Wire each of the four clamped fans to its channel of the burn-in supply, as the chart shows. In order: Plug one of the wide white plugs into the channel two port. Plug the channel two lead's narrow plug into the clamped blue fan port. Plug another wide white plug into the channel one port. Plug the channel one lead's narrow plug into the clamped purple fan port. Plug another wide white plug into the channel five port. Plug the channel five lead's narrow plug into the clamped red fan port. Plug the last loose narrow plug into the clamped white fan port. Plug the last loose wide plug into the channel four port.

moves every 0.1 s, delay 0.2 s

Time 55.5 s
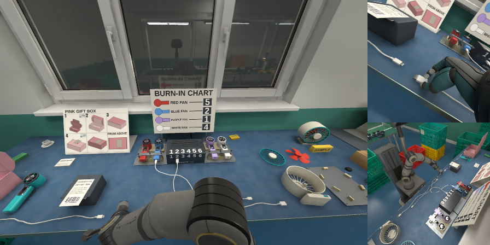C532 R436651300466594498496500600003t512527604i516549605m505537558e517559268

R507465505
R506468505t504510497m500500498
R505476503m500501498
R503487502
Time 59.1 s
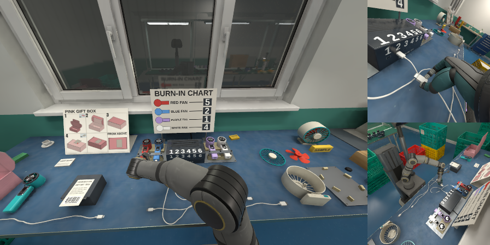C532 R485637339497594534599500511005t513526604i513550605m505538553e519561276

R501500501500501500500
R501499501
hold
hold
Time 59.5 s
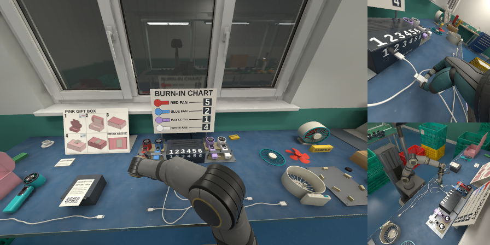C532 R486638339497594534600500509005t513526604i513550605m505538553e519562277

hold
R500502510498501499500
R500504520497502498500
R499506530496503497500
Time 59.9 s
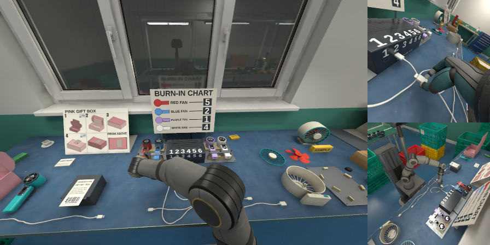C532 R486638340497594534600500508005t513526604i513550605m505538553e519562277

R499507535496504497500
R498507537496503497500t501511497i502489496
R499506537497503498500t501513496i502487495
R499504531t501515495i502485494
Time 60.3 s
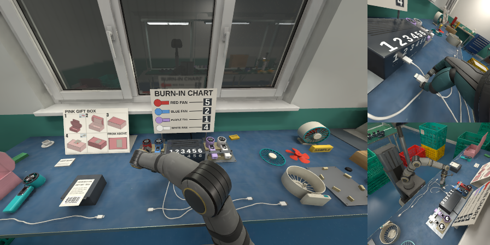C532 R485640351502596529600496504005t513526604i513550605m505538553e514568286

R500502523t502517494i503483493
R500500515500500500500t502519493i504482492
R501500510t501517494i503483493m500500499
Rt501511497i501489496
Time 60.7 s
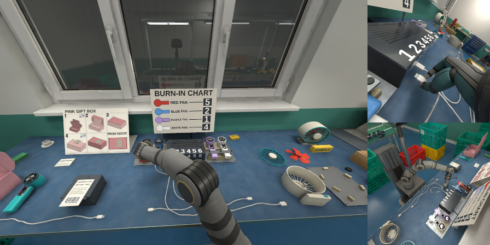C532 R485641359504596527600495503004t514527604i514550605m505538553e511574291

R501500503t501508498i500491497
Rt501509498
hold
hold
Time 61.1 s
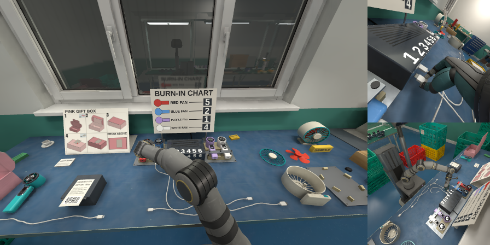C532 R485641361504596527600495503005t513526604i513550605m506538552e511575292

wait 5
R501499501
R501499502
R501499503
R501500504
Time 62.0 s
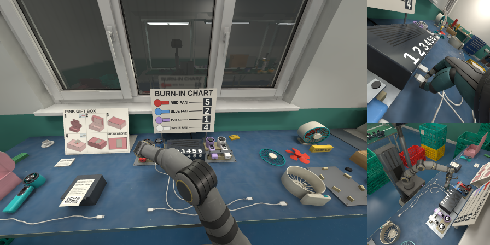C532 R485641361504596527600495503005t513526605i513550605m506538552e511575292

R500500504
R500500504
hold
Rt501511497i502490497
